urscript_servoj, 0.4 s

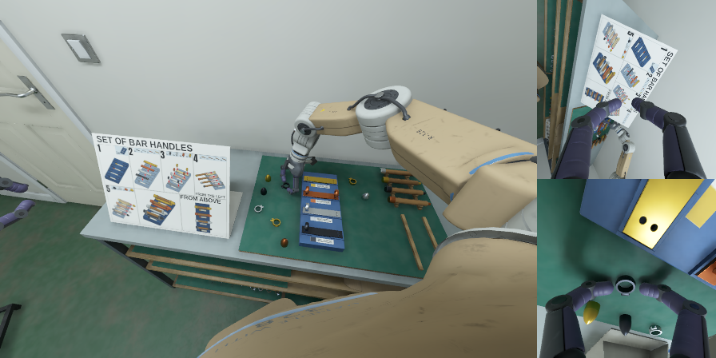R joints 82 26 -119 49 -51 25 -50, 493 -306 814, 3 22 -97, -99 14 0, 33, tips 0 -25 130, 0 25 131. L joints 121 71 -108 119 -46 6 -46, 462 272 1130, 55 -51 -67, 77 0 64, 14, tips 0 16 146, 0 -15 147. Torso joints 544. Base. Head -26 49. Camera 89 -34 1411, 59 -29 -75, -44 -90 0
servoj([1.4334, 0.4564, -2.0742, 0.8592, -0.8862, 0.4304, -0.8783]) # right
rq_move(188) # right
set_thumb([0.000, -0.025, 0.130]) # right
set_index([0.000, 0.025, 0.131]) # right
servoj([2.1094, 1.2419, -1.8797, 2.0823, -0.8105, 0.1124, -0.8074]) # left
rq_move(227) # left
set_thumb([0.000, 0.016, 0.146]) # left
set_index([0.000, -0.015, 0.147]) # left
set_torso([0.544])
set_base([0.000, 0.000, 0.0000])
set_head([-0.4517, 0.8499])

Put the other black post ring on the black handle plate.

servoj([1.4208, 0.4455, -2.0794, 0.8352, -0.8764, 0.4376, -0.8829]) # right
rq_move(204) # right
set_thumb([0.000, -0.024, 0.129]) # right
set_index([0.000, 0.018, 0.130]) # right
servoj([2.1084, 1.2400, -1.8800, 2.0797, -0.8096, 0.1129, -0.8081]) # left
set_base([0.000, 0.000, -0.0003])
